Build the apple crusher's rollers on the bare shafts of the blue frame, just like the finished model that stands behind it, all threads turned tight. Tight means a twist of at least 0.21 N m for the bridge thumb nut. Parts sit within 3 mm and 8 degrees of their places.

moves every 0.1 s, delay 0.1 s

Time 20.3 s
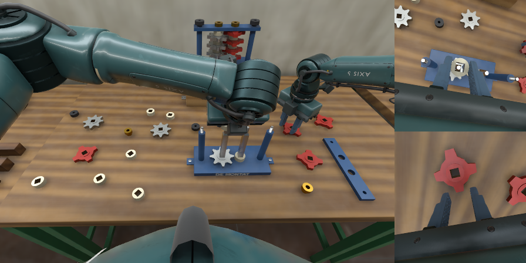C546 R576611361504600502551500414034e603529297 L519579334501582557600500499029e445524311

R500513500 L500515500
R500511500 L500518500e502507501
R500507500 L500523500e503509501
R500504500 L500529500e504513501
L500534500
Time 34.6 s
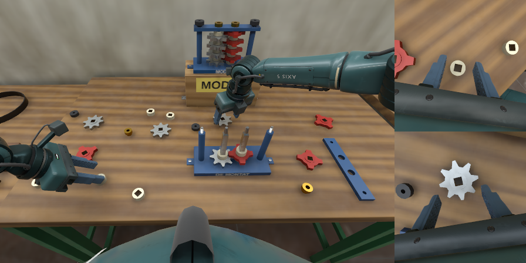C546 R526611373490597524591499542070e580534309 L434608319547582535560500420047e365535246

R500513500
R500513500
R500509500
R500506500
hold
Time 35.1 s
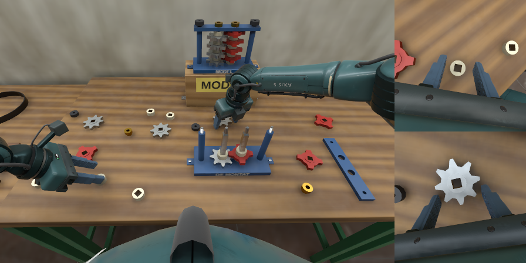C546 R526617373490597524591500542070e580537309 L435608319546582535560500420047e365535246

R500501500500500500460
R500500500500500500460
R500500500500500500460
R500500500500500500460
R500500500500500500490
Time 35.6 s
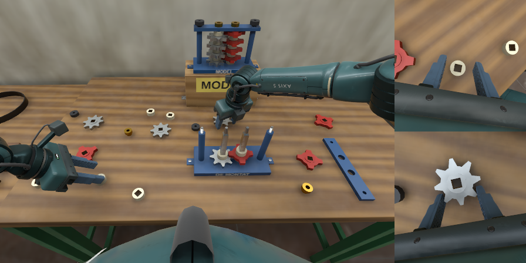C546 R526617373490597524591499542054e579537309 L435608319547582535560500420047e365535246

R500500500500500500490
R500500500500500500490
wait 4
R500494500
R500486499
R499473495500502500500
R498463488500504500500
R496453478500508500500
